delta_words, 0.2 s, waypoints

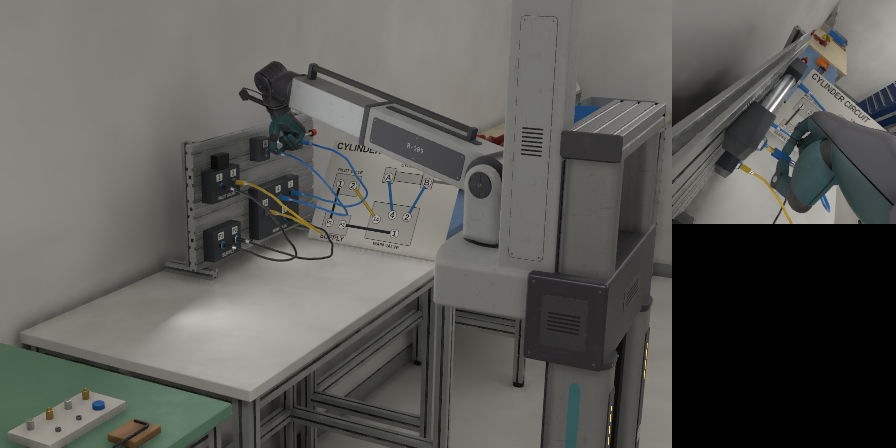R -145 531 2555, -14 98 -11, 49 17 86, 0, tips 18 37 103, 20 58 104, 7 32 70, -8 28 64, -17 31 56. Base. Camera 809, 0 27 96, 100 0 0

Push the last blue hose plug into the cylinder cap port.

R right 0t502507494i501492496m500500500r500500498l500501500
